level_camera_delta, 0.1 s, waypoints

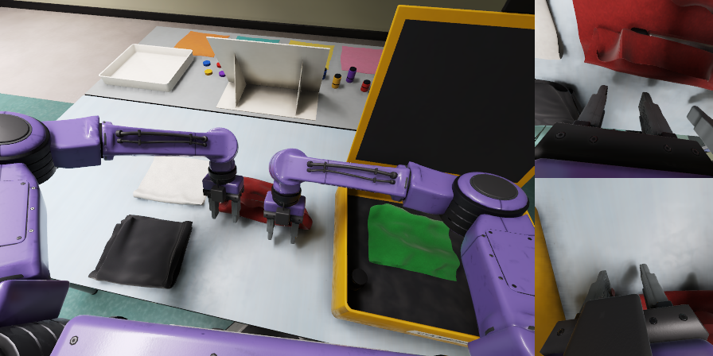R 39 600 242, -4 93 -37, -98 4 19, 50. L -116 596 301, -4 93 -37, 98 -4 -21, 50. Base. Head 6 54. Camera 644, 0 81 58, 100 0 0

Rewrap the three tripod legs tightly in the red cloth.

R503505510500500500500 L501506506 B500500500 E500503
